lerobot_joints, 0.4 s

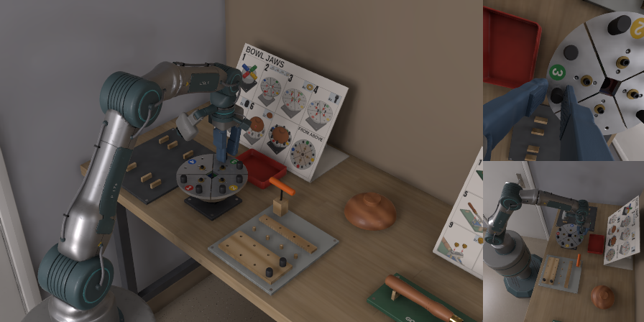R joints 29 31 83 1 68 -78, 553 -280 105, -2 4 -100, -75 67 4, 25. Torso joints 75. Base. Camera -977 -443 1202, 81 6 -59, 6 -100 -1
{"j1.pos": 28.8, "j2.pos": 30.6, "j3.pos": 83.4, "j4.pos": 1.5, "j5.pos": 67.9, "j6.pos": -77.6, "grip.pos": 28, "t1.pos": 75.2, "forward.pos": 0.0, "left.pos": 0.0, "turn_left.pos": 0.0}

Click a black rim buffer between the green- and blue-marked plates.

{"j1.pos": 28.7, "j2.pos": 29.5, "j3.pos": 82.3, "j4.pos": 1.5, "j5.pos": 70.1, "j6.pos": -77.5, "grip.pos": 28, "t1.pos": 75.2, "forward.pos": 0.2, "left.pos": 0.0, "turn_left.pos": 0.0}
